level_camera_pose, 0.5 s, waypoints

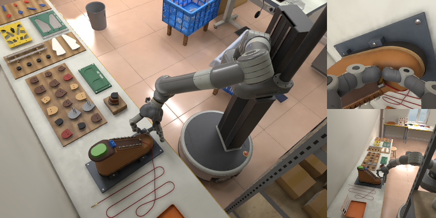R -63 1036 571, -42 82 -39, 88 48 6, 0, tips 0 -13 158, 30 113 166, 0 10 159, -30 117 163. Base. Camera 1128, 4 82 57, 100 -5 0
R484759393458582461588548506000t500500500i500500500m500500500r500500500 B500500500

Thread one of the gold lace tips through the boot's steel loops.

R488758388458580456591535477012t500495500i500511491m500506501r500507494
